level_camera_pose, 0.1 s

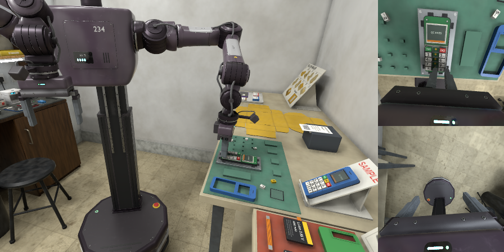R -370 218 525, 0 100 0, -99 0 -16, 110. L 139 383 644, 0 100 0, -31 0 -95, 17. Base. Camera 1276, 1 40 92, 100 -2 0
R408555381500600500401500484110 L535596411500600500469500405017 B500500500

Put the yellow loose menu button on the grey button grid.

R407555381500600500401500484110 L539594408500600500453500412020
